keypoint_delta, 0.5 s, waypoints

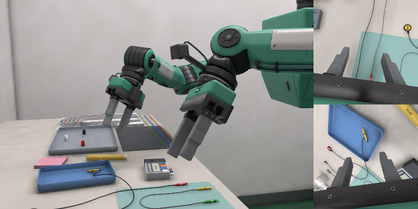R -117 184 839, -32 86 -40, 53 51 67, 50. L 40 157 514, -48 80 -34, -25 25 94, 59. Camera 306, 0 15 99, 100 1 0

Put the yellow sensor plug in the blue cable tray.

R507490506501502500501501501 L500500500
